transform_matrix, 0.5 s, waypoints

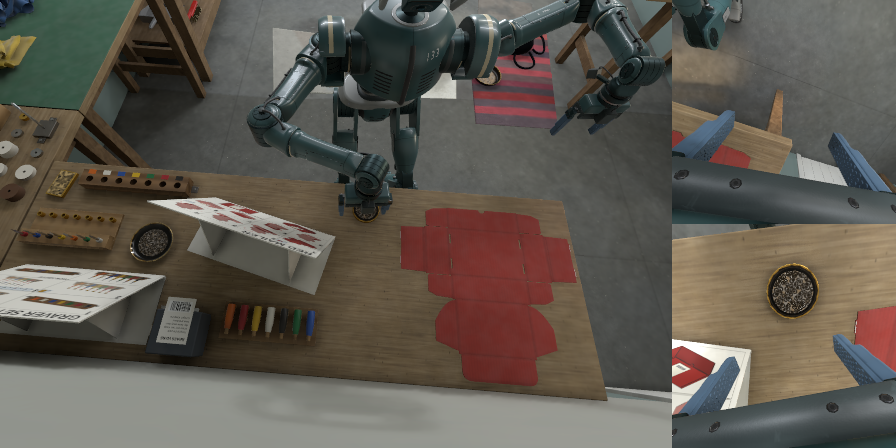R 487 -140 124, 0 0 -100, 0 100 0, 110. L 278 509 192, 0 0 -100, 0 100 0, 110. Base. Camera 840 -251 906, -37 4 -93, 5 100 2
right matrix: -1.000 0.000 0.001 0.487 0.000 1.000 -0.001 -0.140 -0.001 -0.001 -1.000 0.124; gripper: 0.110
left matrix: -1.000 0.001 0.000 0.278 0.001 1.000 0.000 0.509 0.000 0.000 -1.000 0.192; gripper: 0.110
base: 0.000 0.000 0.000

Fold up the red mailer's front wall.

right matrix: -1.000 0.000 0.001 0.487 0.000 1.000 0.000 -0.140 -0.001 0.000 -1.000 0.124
left matrix: -1.000 0.001 0.000 0.278 0.001 1.000 0.001 0.508 0.000 0.001 -1.000 0.192
base: 0.030 0.085 -0.032
